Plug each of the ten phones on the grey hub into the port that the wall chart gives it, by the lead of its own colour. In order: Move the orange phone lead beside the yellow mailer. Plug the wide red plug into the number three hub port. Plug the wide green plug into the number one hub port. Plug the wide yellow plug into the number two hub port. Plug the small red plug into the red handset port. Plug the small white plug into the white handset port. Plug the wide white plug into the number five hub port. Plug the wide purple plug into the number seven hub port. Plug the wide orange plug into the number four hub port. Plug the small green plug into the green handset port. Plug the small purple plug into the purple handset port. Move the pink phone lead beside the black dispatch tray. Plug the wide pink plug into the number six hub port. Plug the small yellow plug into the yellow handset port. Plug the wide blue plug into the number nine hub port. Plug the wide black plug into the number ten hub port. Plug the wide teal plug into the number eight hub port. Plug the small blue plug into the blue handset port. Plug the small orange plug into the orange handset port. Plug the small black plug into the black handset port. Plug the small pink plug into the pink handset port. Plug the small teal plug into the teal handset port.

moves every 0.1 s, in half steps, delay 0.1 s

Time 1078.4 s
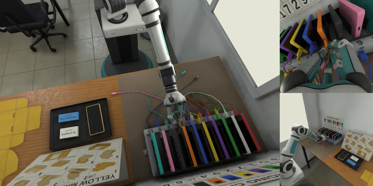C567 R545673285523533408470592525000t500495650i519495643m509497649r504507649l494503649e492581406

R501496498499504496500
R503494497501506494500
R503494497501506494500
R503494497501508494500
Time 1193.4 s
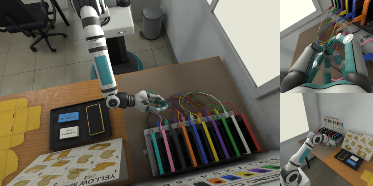C567 R524672309597526502475595481003t500490647i538487647m508503644r499509651l494498650e445591384

R478494470519528485500i489505496m492496496r508482490
R478496470517530484500t500509495r508481490
R478494470515530484500l518506490
R478494470515528484500i488505496m492496495
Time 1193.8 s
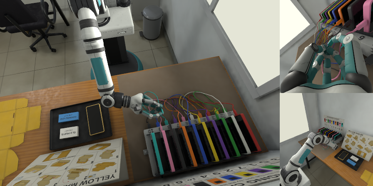C567 R520672303598516486483598496002t500490646i538487647m508503644r499509651l494498650e444591384

R476494471515530484500
R476496471515530484500
R479494472514530482500r508481490
R481494472513528485500
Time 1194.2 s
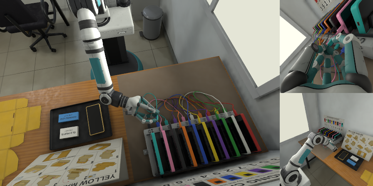C567 R515670294593506463498599512002t500490647i538486647m508503644r499509651l494498650e443590384

R482496476511524487500
R485496481509520487500
R488496486506516490500
R491496490505510495500
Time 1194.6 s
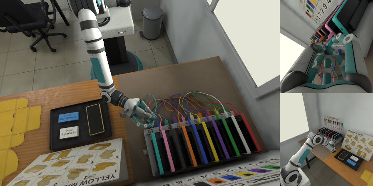C567 R512670289587501450509598518002t500490647i538486647m508502644r499509651l494498650e444590384

R495496495503506497500
hold
hold
hold
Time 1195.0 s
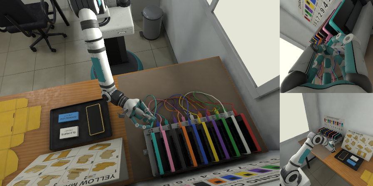C567 R511670288585501448511598519002t500490647i538486647m508502644r500509651l494498650e444590385

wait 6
R497498497502494500500
R496496493502488500500
R493496489504486499500
R492498492504486499500
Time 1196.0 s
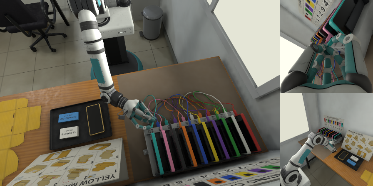C567 R511669287588502453510597521002t500490647i538486647m508502644r500509651l494498650e442592383

R494498491504486499500
R494496491504486501500
R494498491504486501500
R494496491502488500500
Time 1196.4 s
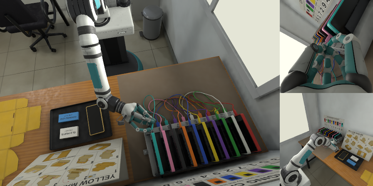C567 R510669285593503462507596525002t500490647i538486647m508502644r500509651l494498650e440596380

R496498493502492500500
R499498496
R499496496
R499496496
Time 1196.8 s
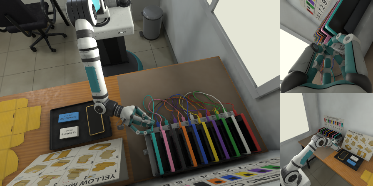C567 R510670284594504467506596527002t500490647i538486647m508502644r500509651l494498650e440598379

R499498496
R499498496t500507497i492504498m493500498r505485493l514505493
R500498498
Rl514504493
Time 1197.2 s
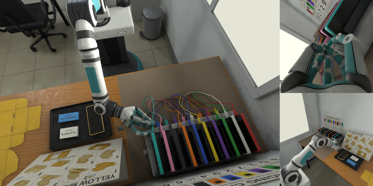C567 R510670283594504467506596527002t500490647i537487646m507503644r500509650l494499650e440599378

Rt500508496i491504497m493498497r506483492l516504492
Rt500509495i490505496m492497496r507482490l517505490
Ri488505496m492496496r508481490l519505490
hold
Rt500506497i493504498m494499498r506485493l515504493
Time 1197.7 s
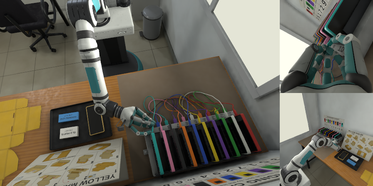C567 R510670283594504467506596527001t500490647i537487646m507502644r499508651l493499650e440599378

hold
Rt500506496
Rr505484492
hold
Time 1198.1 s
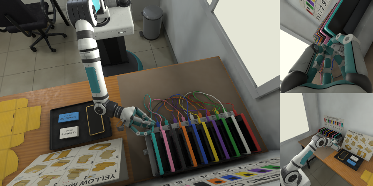C567 R510670283594504467506596527002t500490647i537487646m507503644r500509650l493499650e440599378

hold
R498498500500508500500
R496496499500514500500r505485493
R496496499500516500500t500508496i492504497r506484492l516505492
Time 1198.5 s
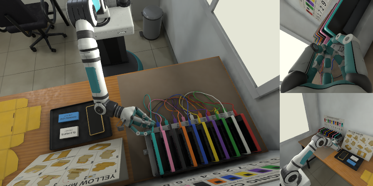C567 R510670282594504465506596527002t500490646i537487646m508502644r500508650l494498650e440598379

R496496499500516500500t500507497i494502498r505485493l515504493
R495496497498518500500m493499497r505484492l515504492
R495496495498518500500t500499500i504499502m498507502r498494498l503500498
R495496495500518498500i501500503
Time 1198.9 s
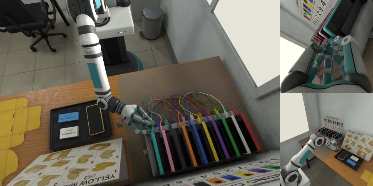C567 R510670282588504452510596525002t500491647i530490644m508501644r500509651l493499650e442593382

R495496495500518498500i500500502r498493498
R495494495500518500500i497501501
R495494495500516500500i495501500
R497496497500510500500i495501500
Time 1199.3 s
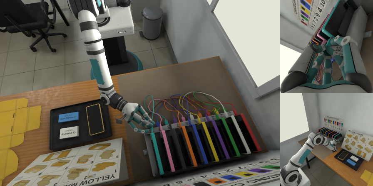C567 R509670282582504443513596525005t500489647i531490647m507504644r499511651l491501651e443591384

Ri495502500
Ri495502500m499505502
R498498500500500500500i495502500
Ri495502500
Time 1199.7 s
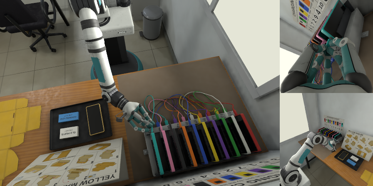C567 R509670282580504440513596525005t500489647i524492647m507504645r499511651l491501651e444590385

Ri495502500
Ri495502500
Ri495502500
Ri495502500
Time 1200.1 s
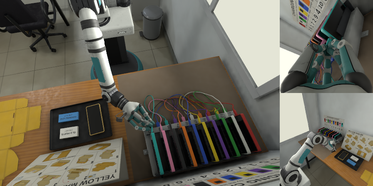C567 R509670282580504440513596525005t500489647i519494647m507504645r499511651l491501651e444590385

Ri494502500
Ri494502499
Ri493502499
Ri492503499
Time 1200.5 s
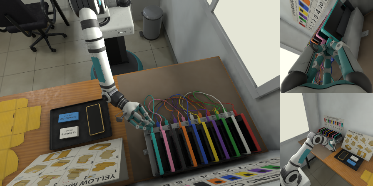C567 R509670282580504440513596525005t500489647i515495648m507504645r499511651l491501651e444590385

hold
Ri493503498
Rt500504498i492504494m497500499r503486494l512500495
Rt500506497i488505492m495498497r506483492l516501493
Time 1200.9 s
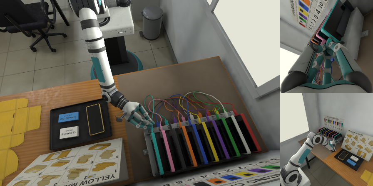C567 R509670282580504440513596525005t500489647i513495649m507505645r498512652l491501651e444590385

R498494499500498500500t500500501i495503497m500504502r500491497l506498498
R495492497505494497500t500502500i497502498m498502502r501489496
R495490495509490496500t500504500r499492498
R495492495509488496500t500506500m497500502
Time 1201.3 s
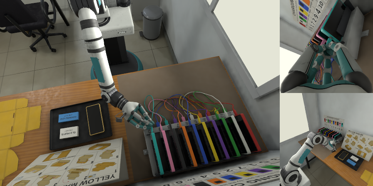C567 R509670282581505442514595527003t500490647i513495648m506505645r499511651l491500651e443590384

R493490496512488497500m496499504
R493490496512488497500t500507499m496498503
R492490494511490495500t500506497i491504496m496498497r504487495l512501495
R494492493511490495500t500509494i487505493m495495492r508483491l519502491
